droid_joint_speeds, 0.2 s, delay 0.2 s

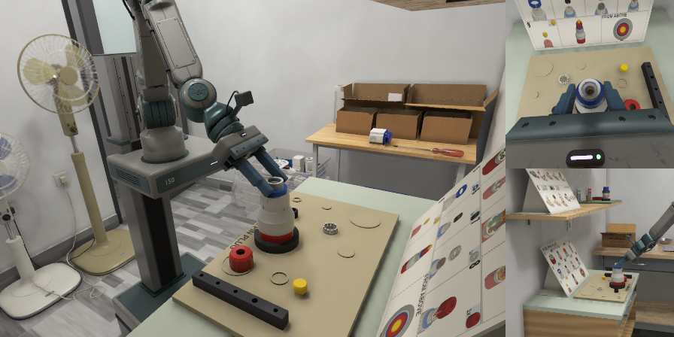R joints 27 25 8 115 103 18 55, 647 -134 144, 74 10 -66, 14 -99 1, 47. Torso joints 534. Camera 980 -553 394, -63 68 -38, 75 66 -6

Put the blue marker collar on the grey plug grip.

[0.00, 0.00, -0.01, 0.00, 0.02, 0.00, -0.03, 0.46, 0.000]
